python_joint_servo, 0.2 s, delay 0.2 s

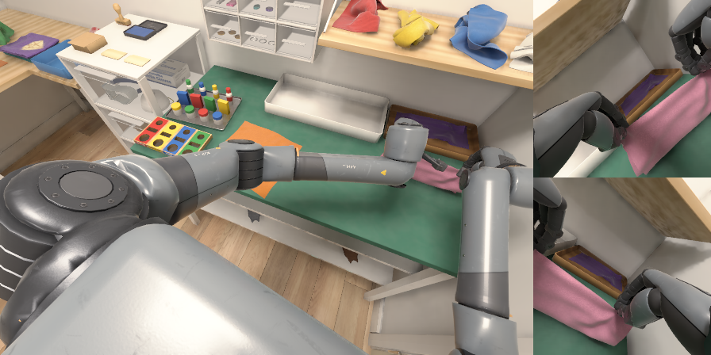R joints 22 14 -8 89 3 -54 17, 708 -244 102, 32 0 -95, 95 0 32, 0, tips 16 50 120, 24 54 124, 6 56 125, -13 49 121. L joints 52 13 -60 71 0 -62 73, 700 -62 103, 30 -1 -96, -95 4 -30, 0, tips 16 -50 119, 25 -58 124, 6 -57 124, -13 -54 121. Torso joints 589. Base. Camera 111 37 611, 48 29 -83, 52 -85 0
right.servo_j([0.382, 0.240, -0.138, 1.556, 0.051, -0.946, 0.303])
right.gripper.move(0.000)
right.move_thumb(0.016, 0.050, 0.120)
right.move_index(0.024, 0.054, 0.124)
right.move_middle(0.006, 0.056, 0.125)
right.move_ring(-0.013, 0.049, 0.121)
left.servo_j([0.902, 0.233, -1.054, 1.246, 0.006, -1.090, 1.267])
left.gripper.move(0.000)
left.move_thumb(0.016, -0.050, 0.119)
left.move_index(0.025, -0.058, 0.124)
left.move_middle(0.006, -0.057, 0.124)
left.move_ring(-0.013, -0.054, 0.121)
torso.move(0.589)
base.move(0.000, 0.000, 0.000)

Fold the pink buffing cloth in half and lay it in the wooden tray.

right.servo_j([0.359, 0.239, -0.142, 1.554, 0.057, -0.952, 0.298])
right.move_thumb(0.022, 0.073, 0.106)
right.move_index(0.022, 0.035, 0.115)
right.move_middle(0.006, 0.044, 0.119)
left.servo_j([0.895, 0.221, -1.056, 1.224, 0.020, -1.081, 1.261])
left.move_thumb(0.021, -0.073, 0.106)
left.move_index(0.023, -0.041, 0.116)
left.move_middle(0.006, -0.046, 0.119)
base.move(0.000, 0.000, 0.001)
